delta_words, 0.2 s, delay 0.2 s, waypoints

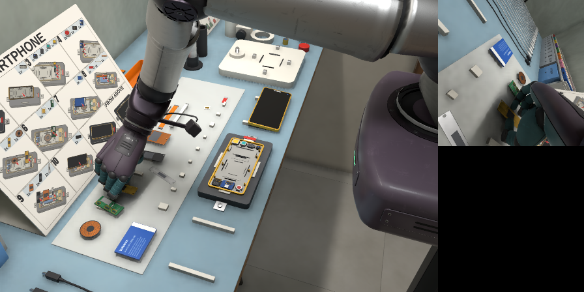R -202 670 620, -30 95 10, -33 -1 -94, 7, tips 17 31 106, 18 62 108, 6 44 74, -10 40 66, -21 39 59. Camera 674, 0 66 75, 100 -1 0

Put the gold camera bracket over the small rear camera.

R up 4 close 7t501504499i501496499m500500495r500500495l501500496
